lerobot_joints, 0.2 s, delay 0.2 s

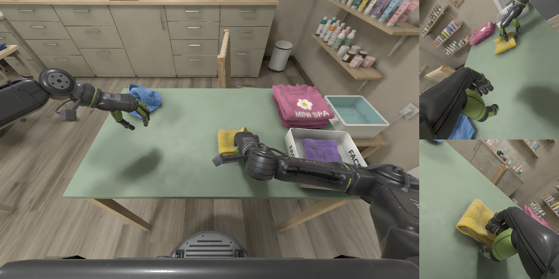R joints 50 41 -78 130 7 -89 80, 436 -107 22, 25 0 -97, 97 2 25, 35, tips 15 21 124, 21 72 125, 4 72 125, -12 73 122, -28 74 109. L joints 86 67 -89 97 122 -55 -51, 480 249 116, 5 -13 -99, -35 92 -14, 31, tips 15 -24 124, 21 -70 125, 4 -70 125, -12 -71 122, -27 -72 109. Torso joints 360. Base. Head 0 52. Camera 96 1 522, 62 0 -79, 0 -100 0
{"right_j1.pos": 50.0, "right_j2.pos": 41.0, "right_j3.pos": -77.6, "right_j4.pos": 130.0, "right_j5.pos": 6.6, "right_j6.pos": -88.9, "right_j7.pos": 79.7, "right_grip.pos": 37, "right_thumb_x.pos": 14.7, "right_thumb_y.pos": 21.4, "right_thumb_z.pos": 124.4, "right_index_x.pos": 20.6, "right_index_y.pos": 71.9, "right_index_z.pos": 125.3, "right_middle_x.pos": 4.4, "right_middle_y.pos": 71.9, "right_middle_z.pos": 125.4, "right_ring_x.pos": -12.5, "right_ring_y.pos": 72.6, "right_ring_z.pos": 121.8, "right_little_x.pos": -27.9, "right_little_y.pos": 73.9, "right_little_z.pos": 109.4, "left_j1.pos": 86.2, "left_j2.pos": 66.9, "left_j3.pos": -89.4, "left_j4.pos": 96.5, "left_j5.pos": 121.8, "left_j6.pos": -54.5, "left_j7.pos": -51.1, "left_grip.pos": 32, "left_thumb_x.pos": 14.7, "left_thumb_y.pos": -24.0, "left_thumb_z.pos": 124.3, "left_index_x.pos": 21.0, "left_index_y.pos": -69.9, "left_index_z.pos": 125.3, "left_middle_x.pos": 4.2, "left_middle_y.pos": -69.8, "left_middle_z.pos": 125.4, "left_ring_x.pos": -12.4, "left_ring_y.pos": -70.6, "left_ring_z.pos": 122.0, "left_little_x.pos": -27.3, "left_little_y.pos": -72.4, "left_little_z.pos": 109.4, "t1.pos": 360.2, "forward.pos": 0.0, "left.pos": 0.0, "turn_left.pos": 0.0, "pan.pos": -0.1, "tilt.pos": 51.9}

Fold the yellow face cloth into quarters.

{"right_j1.pos": 49.9, "right_j2.pos": 40.8, "right_j3.pos": -77.7, "right_j4.pos": 129.6, "right_j5.pos": 6.4, "right_j6.pos": -88.8, "right_j7.pos": 79.7, "right_grip.pos": 4, "right_thumb_x.pos": 17.3, "right_thumb_y.pos": 48.8, "right_thumb_z.pos": 117.2, "right_index_x.pos": 20.8, "right_index_y.pos": 56.8, "right_index_z.pos": 122.2, "right_middle_x.pos": 4.2, "right_middle_y.pos": 62.5, "right_middle_z.pos": 123.4, "right_ring_x.pos": -12.5, "right_ring_y.pos": 64.3, "right_ring_z.pos": 122.0, "right_little_x.pos": -27.1, "right_little_y.pos": 66.6, "right_little_z.pos": 109.4, "left_j1.pos": 86.3, "left_j2.pos": 67.0, "left_j3.pos": -89.4, "left_j4.pos": 96.6, "left_j5.pos": 121.8, "left_j6.pos": -54.5, "left_j7.pos": -51.1, "left_grip.pos": 32, "left_thumb_x.pos": 14.8, "left_thumb_y.pos": -23.3, "left_thumb_z.pos": 124.4, "left_index_x.pos": 21.0, "left_index_y.pos": -70.3, "left_index_z.pos": 125.3, "left_middle_x.pos": 4.2, "left_middle_y.pos": -70.5, "left_middle_z.pos": 125.4, "left_ring_x.pos": -12.4, "left_ring_y.pos": -70.6, "left_ring_z.pos": 122.0, "left_little_x.pos": -27.3, "left_little_y.pos": -72.6, "left_little_z.pos": 109.4, "t1.pos": 360.1, "forward.pos": 0.0, "left.pos": 0.0, "turn_left.pos": 0.0, "pan.pos": -0.1, "tilt.pos": 51.9}
